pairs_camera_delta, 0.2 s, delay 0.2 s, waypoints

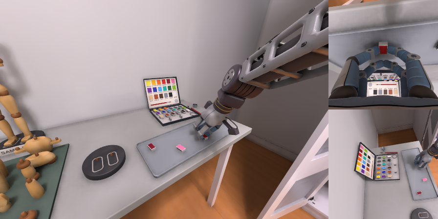R 162 96 473, -19 68 71, -89 19 -42, 13, tips 18 -14 145, 18 15 145, -18 6 141, -18 -4 141. Base. Head 18 24. Camera 303, 0 -92 -40

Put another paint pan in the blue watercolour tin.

position x=-4 y=-28 z=-3 rotation rx=+0.0 ry=+0.5 rz=+0.2 grip=-13 thumb thumb_x=+0 thumb_y=+11 thumb_z=-4 index index_x=+0 index_y=-18 index_z=-7 middle middle_x=+0 middle_y=-7 middle_z=-2 ring ring_x=+0 ring_y=+7 ring_z=-2 | base forward=+0 left=+0 turn_left=+0.0
